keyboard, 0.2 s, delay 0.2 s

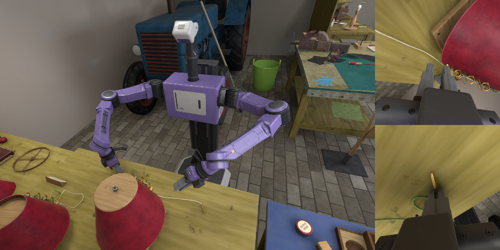R -430 773 649, 12 99 7, -55 0 84, 5. L -88 665 452, -75 66 -5, -59 -70 -41, 17. Base. Camera 787, -5 61 79, 100 8 0

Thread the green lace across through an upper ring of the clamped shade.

R> d2 r13 s2 k1 q2 j1 x5 L> a16 r14 w2 i3 q3 j10
